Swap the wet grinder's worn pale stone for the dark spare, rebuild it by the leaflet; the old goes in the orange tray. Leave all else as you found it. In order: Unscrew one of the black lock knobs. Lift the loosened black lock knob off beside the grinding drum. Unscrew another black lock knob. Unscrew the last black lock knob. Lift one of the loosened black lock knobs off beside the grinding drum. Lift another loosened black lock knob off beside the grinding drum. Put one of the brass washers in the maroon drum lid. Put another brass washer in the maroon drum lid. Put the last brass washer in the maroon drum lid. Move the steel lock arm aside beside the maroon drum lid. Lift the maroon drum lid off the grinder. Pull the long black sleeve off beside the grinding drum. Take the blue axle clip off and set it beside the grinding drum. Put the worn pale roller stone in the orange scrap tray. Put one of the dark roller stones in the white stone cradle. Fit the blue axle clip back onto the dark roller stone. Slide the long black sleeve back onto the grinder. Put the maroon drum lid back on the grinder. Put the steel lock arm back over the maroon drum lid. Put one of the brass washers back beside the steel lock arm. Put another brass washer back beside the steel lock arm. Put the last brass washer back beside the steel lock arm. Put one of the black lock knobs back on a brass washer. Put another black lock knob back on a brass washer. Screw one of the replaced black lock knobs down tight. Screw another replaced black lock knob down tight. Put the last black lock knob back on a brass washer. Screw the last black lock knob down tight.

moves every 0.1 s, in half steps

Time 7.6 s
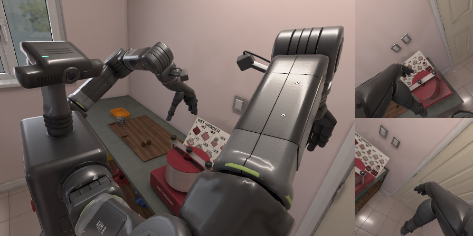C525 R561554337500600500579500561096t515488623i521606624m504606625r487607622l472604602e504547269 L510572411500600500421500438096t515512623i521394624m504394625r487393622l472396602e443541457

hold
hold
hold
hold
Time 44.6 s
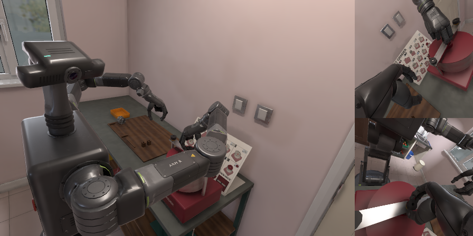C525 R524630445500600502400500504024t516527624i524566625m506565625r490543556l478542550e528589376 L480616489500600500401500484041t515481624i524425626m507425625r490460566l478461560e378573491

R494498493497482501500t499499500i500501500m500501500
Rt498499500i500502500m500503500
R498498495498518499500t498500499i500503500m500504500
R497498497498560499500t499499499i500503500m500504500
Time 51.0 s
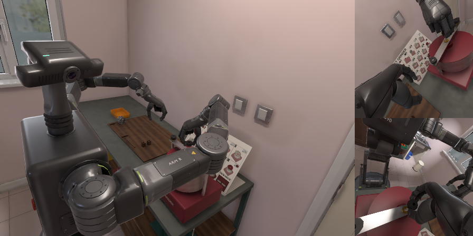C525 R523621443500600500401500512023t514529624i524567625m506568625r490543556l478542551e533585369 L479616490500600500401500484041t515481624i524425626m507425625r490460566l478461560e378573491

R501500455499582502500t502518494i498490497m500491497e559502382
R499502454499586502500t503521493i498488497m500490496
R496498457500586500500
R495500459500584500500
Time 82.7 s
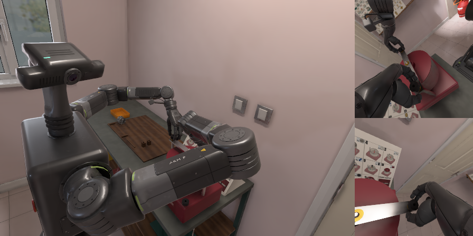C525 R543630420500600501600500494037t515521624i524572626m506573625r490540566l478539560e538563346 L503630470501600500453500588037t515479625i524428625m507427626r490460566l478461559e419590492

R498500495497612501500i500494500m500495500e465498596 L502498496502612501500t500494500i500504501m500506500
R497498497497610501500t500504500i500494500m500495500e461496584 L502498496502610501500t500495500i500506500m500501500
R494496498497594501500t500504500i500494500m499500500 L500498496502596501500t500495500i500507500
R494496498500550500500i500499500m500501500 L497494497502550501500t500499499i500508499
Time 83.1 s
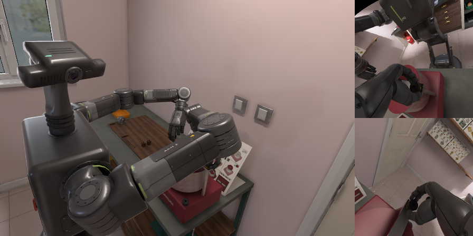C525 R544630420500600500566500425027t515526624i524567626m506568626r490540566l478539560e531563363 L504630470501600498530501595027t516474625i524433626m507431626r490460566l478461559e440589483

Rt500501500i499496499m500497499 Lt499496499i499503499m500503499
Rt501508498i498492498m500492498r500501498l500500499 Lt500486496i499506498m499507498r500499498l500500499
R497498497499482502500t501516495i498487496m500488496r500500497l501500497 L499496497504484500500t501477493i498509497m499511496r500500497l501500497
R496498498499438502500t501521493i498485495m499487495 L499496497502440501500t502474491i498511496m499510496
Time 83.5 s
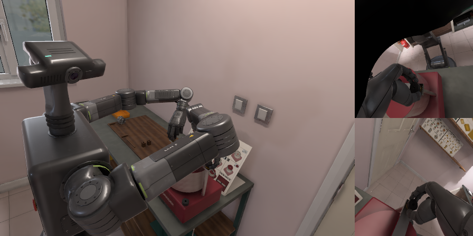C525 R543630420500600500564500423024t516527624i524566626m506567625r490540565l479539559e531564364 L504630470500600500532500595024t516473624i524435626m506433625r490460564l479461558e440589482

R496498498500404500500r500500497e516474444 L499496497500404500500t501475492r500500497e419504545
R496498498502390501500r500500497l501500497 L498496499500390500500m500510496r500500497l501499498
R496498498502386501500m500489496 L498496499501390498500l501500498
R496498498500386500500r500500497 L501496498501390498500t503477493i499512497m500511496r500500497l500500498e406488529
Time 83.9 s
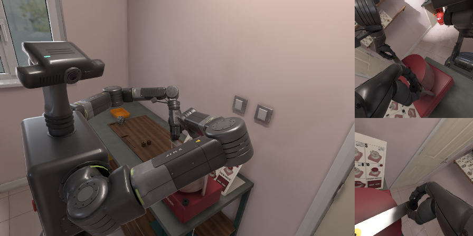C525 R543630420499600500599501489023t516528624i525565626m506567625r491540561l479539555e536560348 L504630470500600500457500590023t514472624i524435625m506433625r490460561l479460555e420590492

R496498498500392500500r500500497l500500498 L500496500500394500500l500500498
R496498498502402501500 L500496500499404497500e435462510
R496498498502410501500r499501497l500501498 L499496502501414498500r500499498l500499498
R496498498502416501500 L499496502500418500500
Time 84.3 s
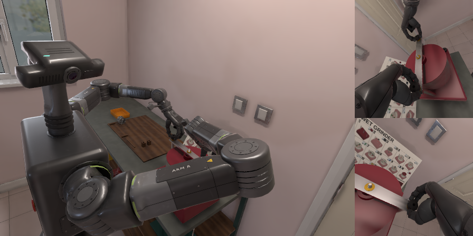C525 R543630420499600500581501558023t515528624i525565625m506567625r491540558l479539553e541564330 L504630470500600500408500538023t515472624i525435626m506433625r491460559l479460553e406583494

R498498499503418499500 L499496502500420500500
R498498499503420499500r500501499l500501499 L497496501501422498500t502477492r499499499l500499499e503460493
R498498499502422501500 L497496503500422500500
R498498499502426501500 L497496503500424500500e528468490
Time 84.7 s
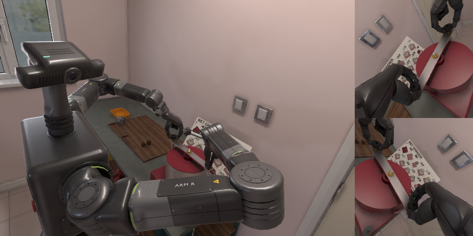C525 R543630420499600500534501594023t515527624i525564625m506566625r490541557l479541552e543570319 L504630469500600500402500481023t515472624i525435626m507432625r490459557l478459552e406576493

R498498499501426498500t501521493m500490496r500502499l500501499e506524492 L497498503500426500500m499512496r500499499
R497498501501426498500 L497498503500426500500t502478493i497512496
R497498501500424500500 L497496503499424502500t502479493m499511496r500499499
R497498501502422501500e508538529 L497498503499422502500t502478493m500512496r500499499e566480477
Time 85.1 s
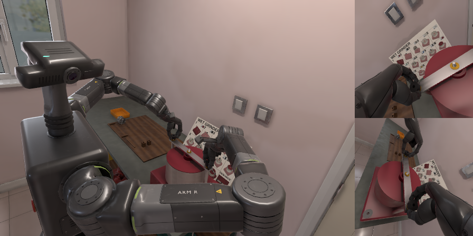C525 R543630420500600499479500598023t515527624i525564625m506566625r490543556l478542551e545577320 L504630470501600500427500432023t516472624i524435626m506433625r490458556l478459551e416571490

R497498501502414501500 L495500502499414502500t501477492i498513496m500511496
R497498501501402498500 L495500502499402502500t500477492e585484461
R497498501501394498500 L495500502499396502500
R496498500500390500500e488516609 L494498500501392503500e585478446
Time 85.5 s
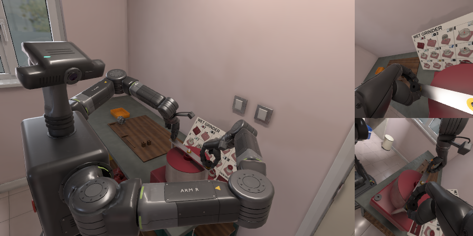C525 R543630420500600500427500568023t515527624i525564625m507566625r490543556l478542551e545584334 L504630470501600499480499402023t517472625i524435626m506433625r490457556l478459551e433568483

R495498502498390499500 L494500500501392503500e578452430
R495498502499392497500 L494498500502392501500e569452427
R495494502498424499500 L494494500500426500500e542474450
R495490502498468499500 L494490500500470500500
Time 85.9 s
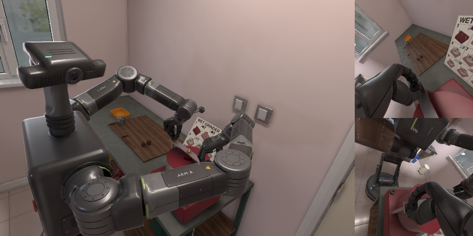C525 R544630420499600501400499492023t515527624i525564625m507566625r490543556l478542551e540585355 L505630470500600500559500419023t517472624i524435626m506433625r490457556l478459551e446560470

R493488501499492497500 L494488500
R494484500 L494486500
R496488500 L494490500
R495492502 Lt499477492
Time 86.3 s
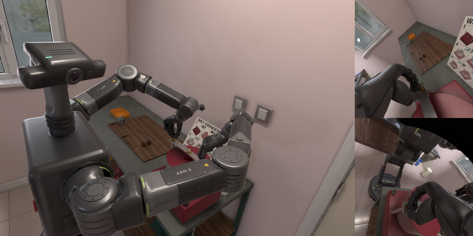C525 R544628420499600501401499489023t515527624i525564625m507566625r490543556l478542551e540584356 L504628470500600501561500421023t517472624i524435626m506433625r490457556l478459551e447559469

hold
hold
R497472503 L492476499
R501454507498508499500 L487458495498508499500e486472497
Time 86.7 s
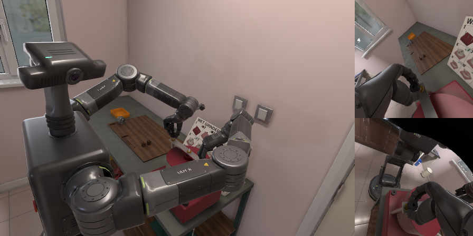C525 R544626420499600501401499489023t515527624i525564625m507566625r490543556l478542551e540583356 L504626470500600501561501421023t514472624i524436626m506433625r490457556l478459551e446558469

R517466518498538499500t503522493i497489497m499490497 L473468482498536499500t501481494i498510497m500510496e467450497
R535488530499568497500 L459488468500568500500t502484496i498508498m500508497e443450511
R547502534498584499500 L451500461500582500500t502483495i498508497m500509496e431466526
R549504538498588499500 L448504459499584502500t503480494i498510497m499510496e428488540
